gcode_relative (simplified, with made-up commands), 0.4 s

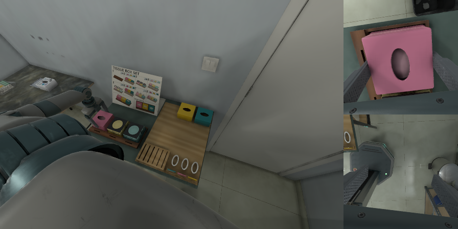R 352 -328 551, 0 0 -100, 0 -100 0, 128. L 307 736 61, 0 0 -100, 98 19 0, 114. Base. Camera 115 39 838, 50 30 -81, 52 -86 0

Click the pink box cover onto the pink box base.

T2 G91 G1 X-0.1 Y0.2 Z-0.6 A-0.4 B-0.1 C0.0 S125.7
